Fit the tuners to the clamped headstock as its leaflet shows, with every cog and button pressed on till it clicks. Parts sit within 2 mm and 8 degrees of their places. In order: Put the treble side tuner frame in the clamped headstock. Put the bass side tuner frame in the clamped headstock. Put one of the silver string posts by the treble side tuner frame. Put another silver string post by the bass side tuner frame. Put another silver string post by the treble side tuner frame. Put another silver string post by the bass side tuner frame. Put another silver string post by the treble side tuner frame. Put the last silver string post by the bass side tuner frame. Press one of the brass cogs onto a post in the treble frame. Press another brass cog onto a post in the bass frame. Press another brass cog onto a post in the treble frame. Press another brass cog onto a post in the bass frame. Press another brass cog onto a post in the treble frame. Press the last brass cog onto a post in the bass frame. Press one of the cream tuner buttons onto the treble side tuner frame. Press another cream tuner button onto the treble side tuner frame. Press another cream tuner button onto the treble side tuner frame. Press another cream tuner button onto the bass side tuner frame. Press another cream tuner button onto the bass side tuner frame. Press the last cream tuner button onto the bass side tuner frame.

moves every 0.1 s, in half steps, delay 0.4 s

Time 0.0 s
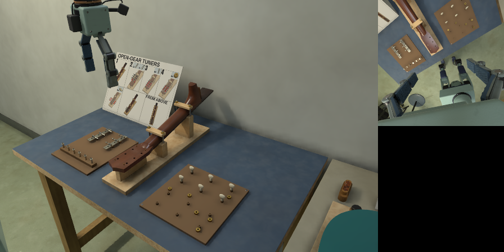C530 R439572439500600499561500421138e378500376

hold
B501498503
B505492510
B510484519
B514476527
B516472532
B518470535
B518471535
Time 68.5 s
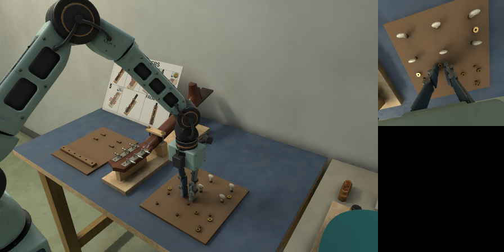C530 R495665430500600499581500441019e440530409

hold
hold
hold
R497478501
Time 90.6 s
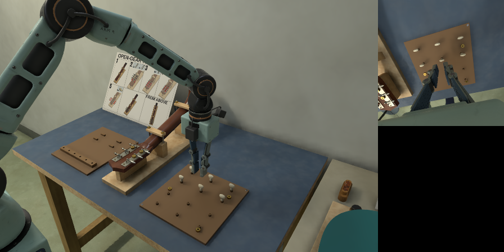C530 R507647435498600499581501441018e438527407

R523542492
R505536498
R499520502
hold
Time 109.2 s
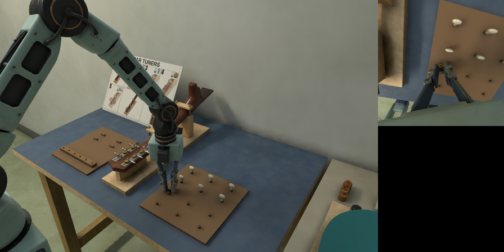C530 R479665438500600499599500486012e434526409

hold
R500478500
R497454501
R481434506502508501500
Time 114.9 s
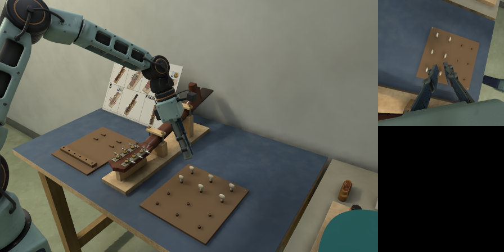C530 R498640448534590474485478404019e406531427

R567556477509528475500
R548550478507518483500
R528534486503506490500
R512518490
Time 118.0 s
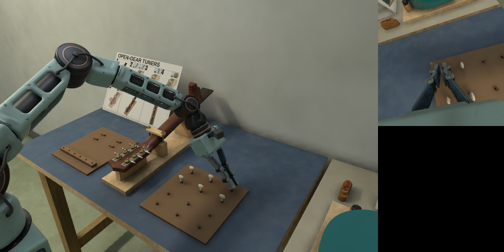C530 R530659437550579464441500419007e420563441

R422476510536500551500
R422488515536500551500
R419498520536500551500
R418504522536500551500e554488450
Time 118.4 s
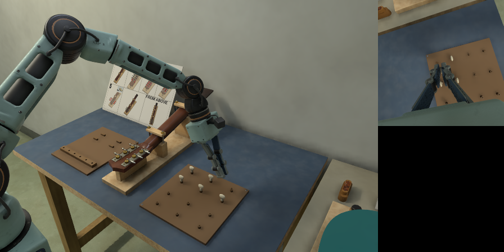C530 R519649438530593479442500419007e424544431

R421508525536500551500
R422512531536500551500
R423514534536500551500
R426512537536500551500
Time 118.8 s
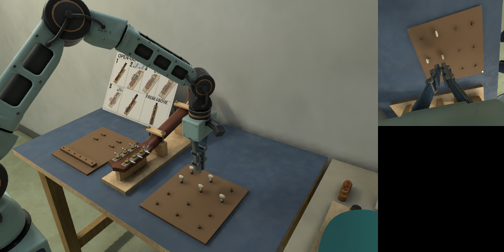C530 R502647441494600505441500419007e434531415

R429508539534500550500
R433506541533500545500
R443504535523500533500
R458502527513500518500
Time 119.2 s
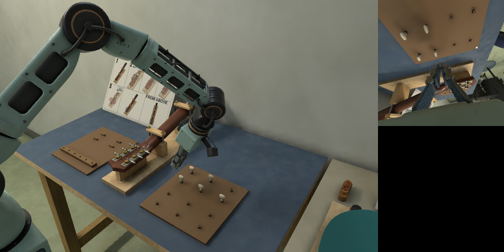C530 R484649448458586530441500419007e446533407

R478500515
hold
R500500500
R500502500
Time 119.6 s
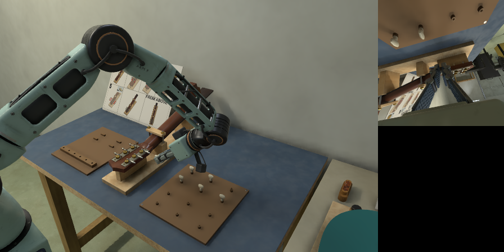C530 R471649456437563545442500419007e457542403

hold
hold
hold
R490498506
R483498511
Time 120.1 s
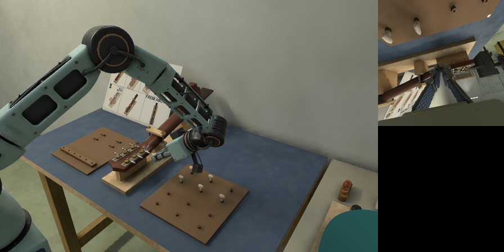C530 R469650457436562546442500419007e457542404

R483500511
R488500510
R491498509502500501500
R492500507
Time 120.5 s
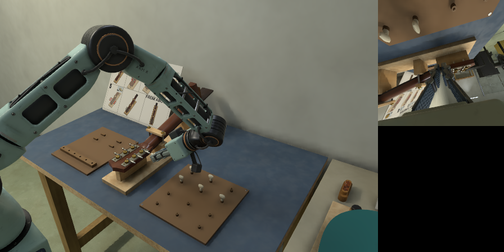C530 R468649458436562546442500419007e457542404

R494500503
hold
hold
R499500502
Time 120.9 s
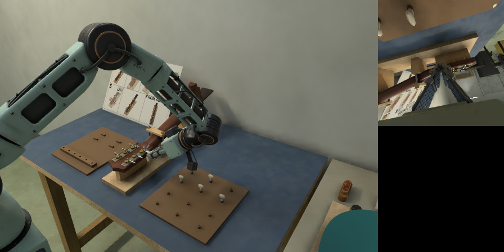C530 R465649460436562546442500419007e455541405

R500500500500500500515
R500500500500500500511
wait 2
R503498499
R514488491
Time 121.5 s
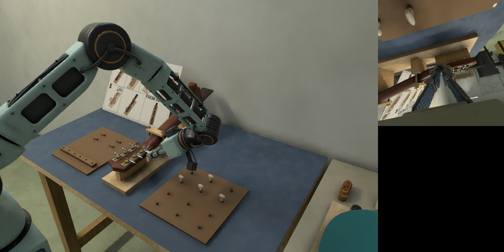C530 R465649460436562546442500419009e455541405

R527476480498500499500
R540468472495500493500
R550466466489500483500
R553472465479500471500e457458504
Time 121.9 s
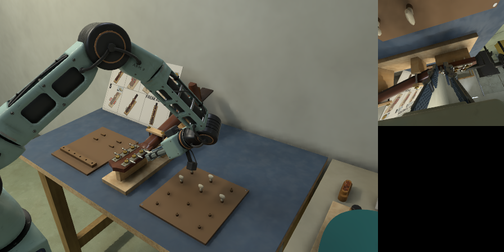C530 R465649460436562546442500419018e455541405

R555480466471500462500
R555486470468500458500
R558492468467500455500
R559498466467500455500
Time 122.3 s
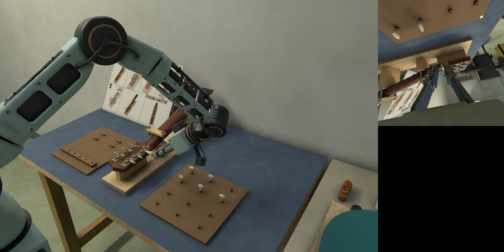C530 R474643454440567543442500419018e454537402

R559504466467500455500
R559510466467500455500
R559516466467502455500
R556524467466500453500
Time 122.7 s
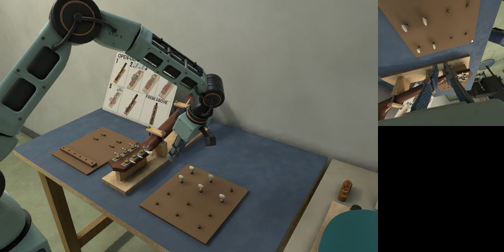C530 R486640447465590525441500419018e441528405

R554530468466500453500
R548536469467500455500
R546540470467500455500
R542544473469500456500
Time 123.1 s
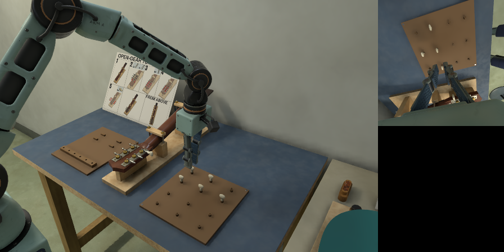C530 R499641439497600502441500419018e431526411

R540546476470500459500
R533544477478500470500
R525534484489500483500
R513518489
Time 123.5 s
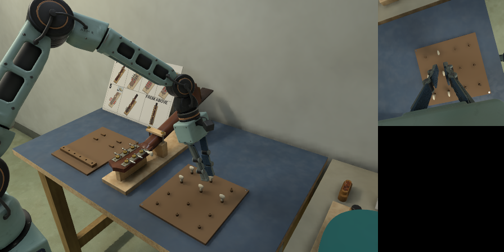C530 R511648432530593478441500419018e420535426

R502508496
hold
hold
hold
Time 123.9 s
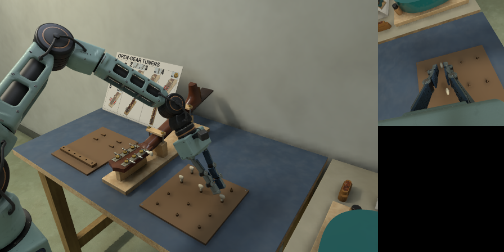C530 R518657427549580464441500419018e413551439

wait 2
R507510495
R512520490
R512522490
R511516492
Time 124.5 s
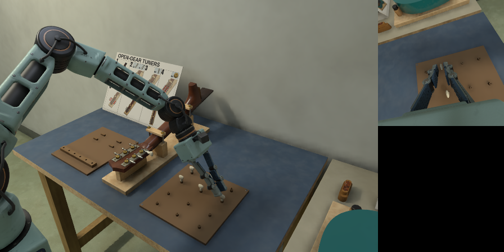C530 R518658427550579464441500419018e412552439

R506508497
R503502499
hold
R500500500500498500482
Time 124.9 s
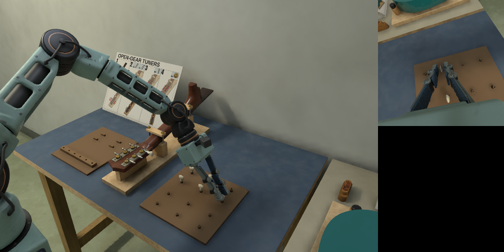C530 R520661425549579464441500419018e415554439

R500500500
hold
hold
hold
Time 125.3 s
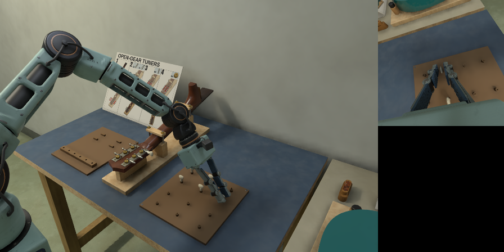C530 R521662425549579464441500419018e416555439

hold
hold
hold
R500480500
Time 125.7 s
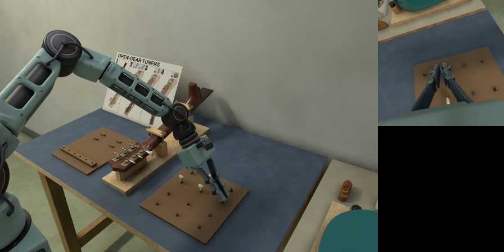C530 R521662425550579464442500419008e416555439

R496460500501502503500
R478446504512502516500
R457444509521500529500
R442452510528500540500
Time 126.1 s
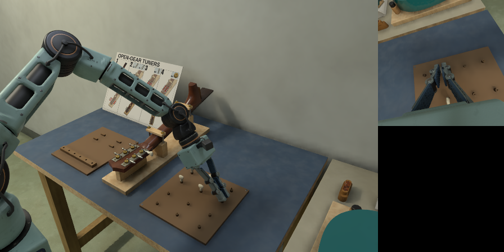C530 R521662424550579464442500419007e416555439

R434466517534500547500
R427478522536500551500
R424486527535500553500e555456423
R422496531536498551500e555480439
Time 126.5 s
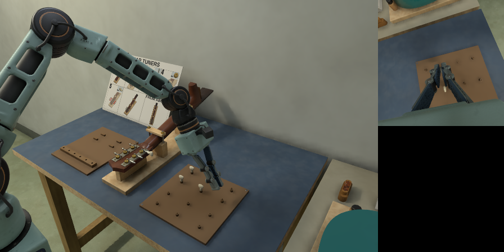C530 R515650426538589473441501419007e417540431

R423504534536498551500
R426508533536500551500
R427510535536500551500
R427512538538500552500
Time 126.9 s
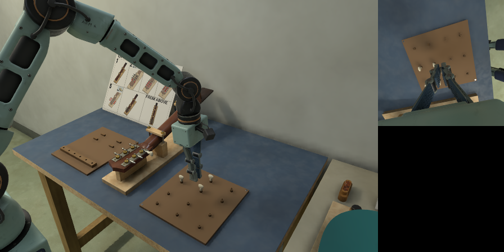C530 R498646431502600498441500419007e428525412

R428510541539500550500
R432508543535500548500
R433506544533500545500
R446504537524500531500
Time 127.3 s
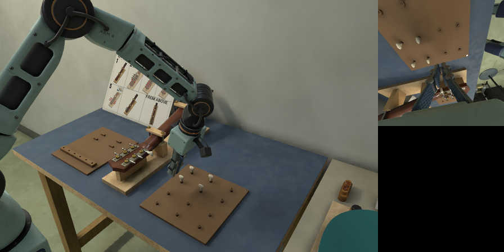C530 R482648439466591524441499419007e440525403

R457500529513500518500
R475500516505500507500
hold
hold
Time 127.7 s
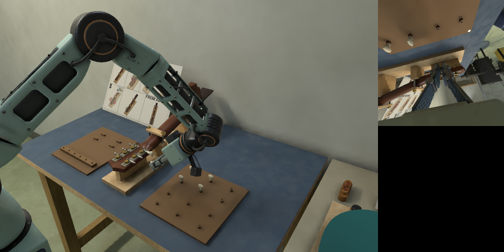C530 R468649448440567544441500419007e454535399

hold
hold
hold
hold
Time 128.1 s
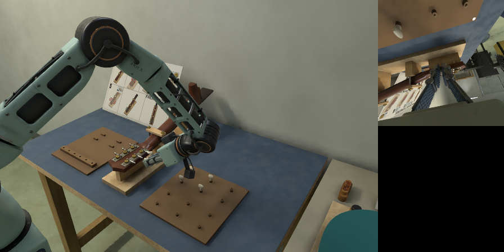C530 R464649451436562546441500419007e456537399

R491498504
R485498510
R484500512
R488500510
R492498507
R492498507
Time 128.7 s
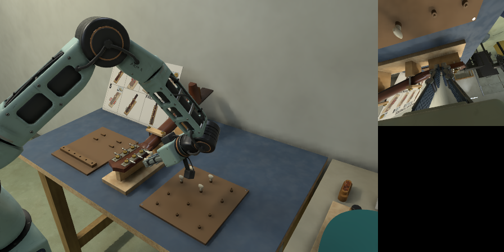C530 R463649451436562546441500419007e456537399

hold
hold
R497500501
R500500500501500503515
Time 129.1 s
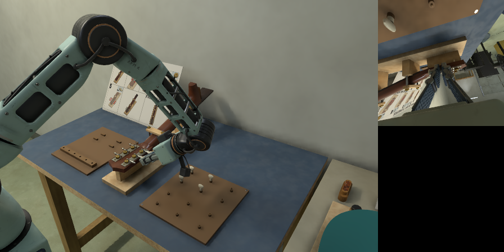C530 R460649453436562546441500419007e455536400

R500500500501500503511
R500500500500500500500
hold
R502498496
R516486488
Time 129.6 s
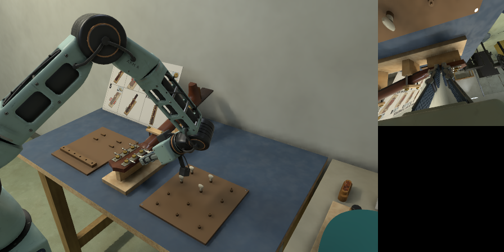C530 R460649453436561546441500419009e455536400

R531474480499500497500
R546468477491500486500
R553470481482500474500
R558480493472500463500
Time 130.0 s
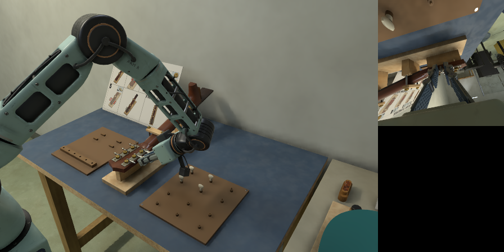C530 R460649453436562546441500419018e455536400

R560492503465500456500
R562500511463500451500
R560506512466500450500
R560510514466500450500e435500558
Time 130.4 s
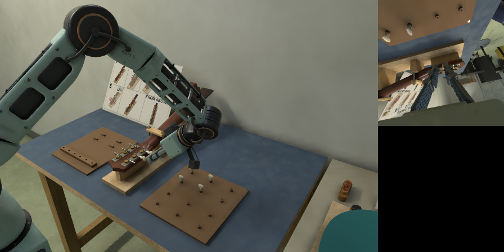C530 R469643449443571542441501419018e451531398

R559514516464500449500
R558520515464500449500
R557524512466500450500
R556528510466500450500
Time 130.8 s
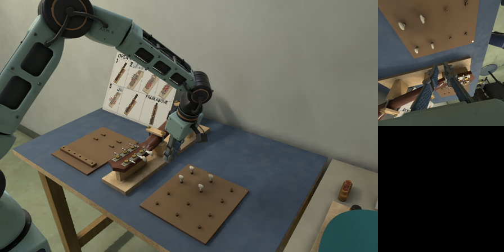C530 R483642450472594520441500419018e438525405

R554532506464500449500
R550536500464500449500
R545538497468500453500
R537538490476500464500
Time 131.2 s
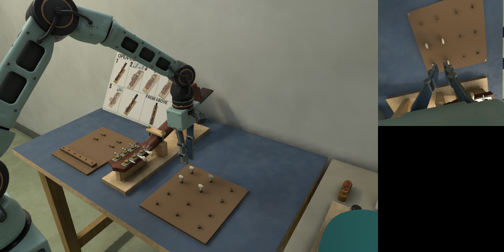C530 R496646452509599494441500419018e424530420

R526534489486500479500
R516522491
hold
hold
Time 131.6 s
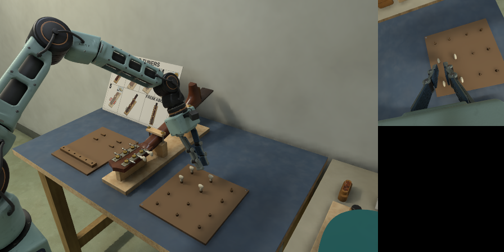C530 R507653452542585469441500419018e411549438

hold
hold
hold
hold
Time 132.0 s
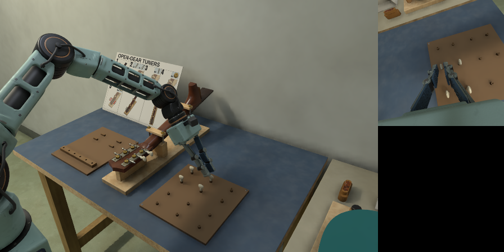C530 R511658450549579464441500419018e409557442

R505510496
R512518490
R515520490
R511516492
R506510497
hold
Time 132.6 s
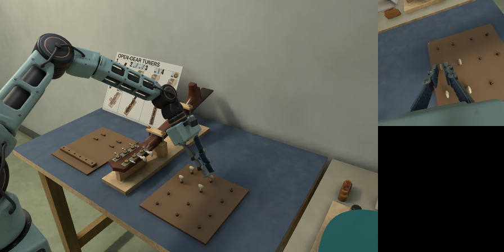C530 R511659450550579464441500419018e409558442

hold
R500498500498500499482
hold
hold
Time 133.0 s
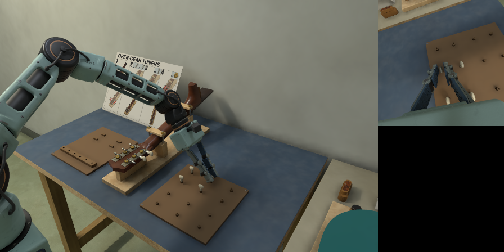C530 R514662448549579464441500419018e412560442

hold
hold
hold
hold
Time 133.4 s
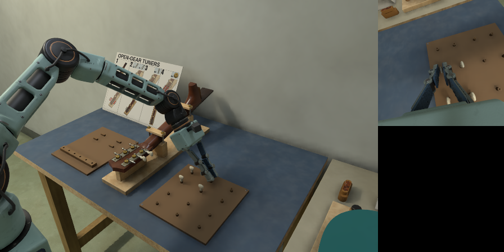C530 R514662449550579463441500419008e411560442

hold
R500480500502500501500
R496460498504500505500
R488442493513500518500
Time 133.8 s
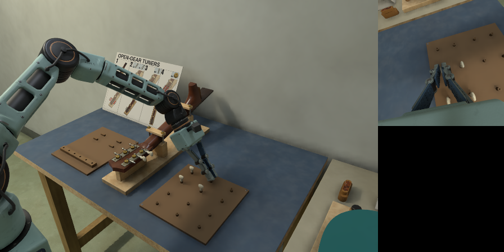C530 R514662448550579463441500419007e411560442

R475438487521500532500
R459448480529500543500
R444466477534500547500
R434482476535500548500
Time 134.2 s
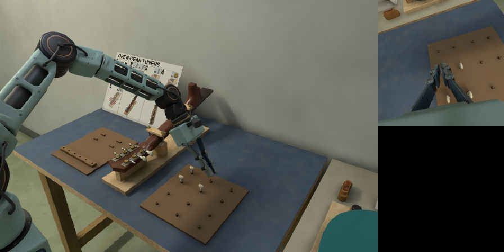C530 R513656448547581466441500419007e411556441

R429492476534500550500
R428500477534500550500
R429504480534500550500
R427506484534500550500
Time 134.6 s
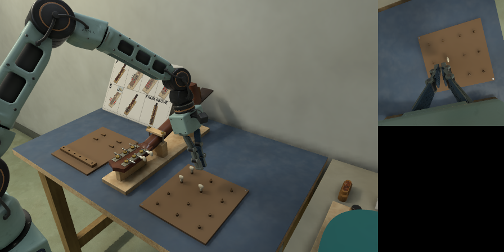C530 R503647444520597486441500419007e421533424

R425508487535500548500
R424510493535498548500
R425510501534498550500
R425508509534500550500e568544480
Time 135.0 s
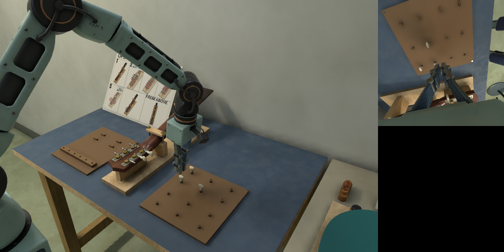C530 R489647440488599508441500419007e434523406

R429506519533500545500
R439504524524500531500
R454502523513500518500
R475500514504500509500
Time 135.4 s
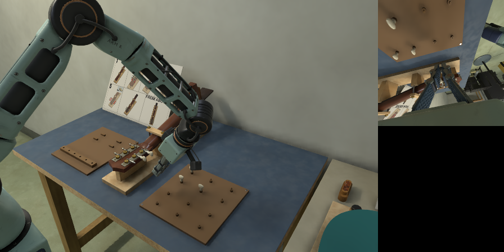C530 R470648439451580535442500419007e447526396

R494500503501500503500
R500500500
hold
hold
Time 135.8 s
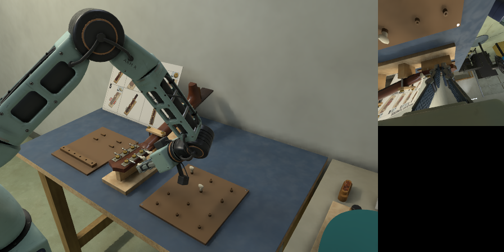C530 R458649443436562546442500419007e455533394

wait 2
R493500505
R485500510
R484500512
R488500510
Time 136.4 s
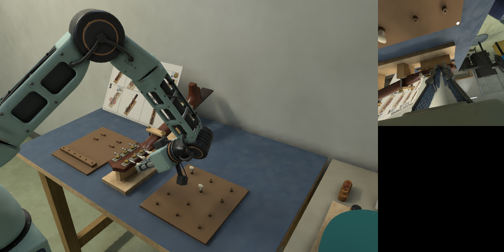C530 R458649444436562546442500419007e455533394

R491500509
R492500507
hold
hold
